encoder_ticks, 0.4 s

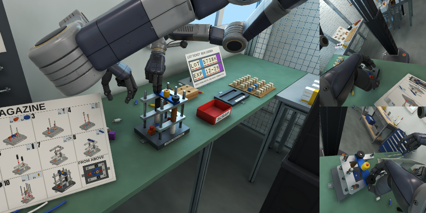R joints 6 48 -49 48 71 -92 -101, 472 -11 201, 0 1 -100, -62 78 1, 24, tips 13 27 124, 24 67 126, 6 65 125, -10 43 57, -22 41 52. L joints 54 62 -87 77 96 -102 -112, 397 235 270, 0 0 -100, 75 67 0, 39, tips 15 -20 124, 24 -74 125, 6 -74 125, -10 -40 66, -22 -39 60. Torso joints 808. Base. Camera -118 569 608, 60 -61 -52, -69 -72 5
2113,2593,1495,2596,2853,1003,897,24,13,27,124,24,67,126,6,65,125,-10,43,57,-22,41,52,2659,2750,1062,2930,3135,889,774,39,15,-20,124,24,-74,125,6,-74,125,-10,-40,66,-22,-39,60,808,0,0,2048

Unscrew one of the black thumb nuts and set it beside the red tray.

2186,2502,1518,2739,2784,1082,1109,30,14,23,124,24,71,126,6,69,125,-10,43,58,-22,41,52,2660,2750,1062,2932,3135,889,776,40,15,-20,124,23,-74,125,6,-74,125,-10,-40,66,-21,-39,60,808,0,0,2048
